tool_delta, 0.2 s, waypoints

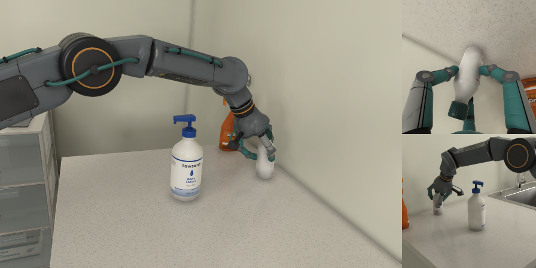R 206 332 738, 52 83 20, -36 0 93, 43, tips 0 -30 146, 25 14 146, -25 15 146. Camera 407, 3 37 93, 100 -8 0

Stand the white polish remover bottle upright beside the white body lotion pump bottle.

R493499487500500500485t500520492i476487487m524485488
